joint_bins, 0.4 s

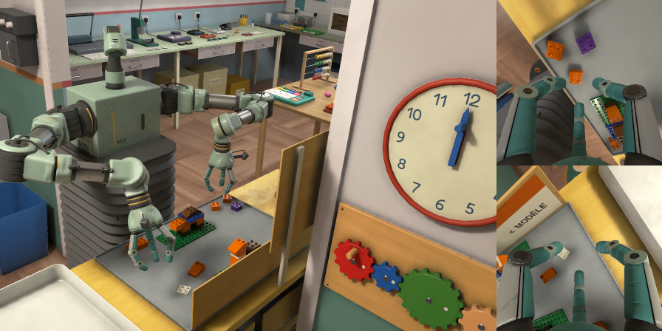R joints 103 51 -108 113 -138 82 18, 568 -275 934, 48 -6 -88, -80 -45 -40, 59, tips 0 -37 147, 33 19 147, -33 19 147. L joints 90 48 -91 133 -126 108 53, 366 192 903, 0 0 -100, 100 4 0, 47, tips 0 32 146, 27 -16 146, -27 -16 147. Torso joints 323. Base. Camera 1359 -930 1723, -55 71 -44, 76 64 8

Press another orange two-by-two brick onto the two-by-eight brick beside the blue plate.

128 128 128 128 128 128 128 106 128 128 128 128 128 128 128 128 128 129 156 101 132 122 102 9 85 128 128 128 128 128 128 128 128 128 128 128 128 128
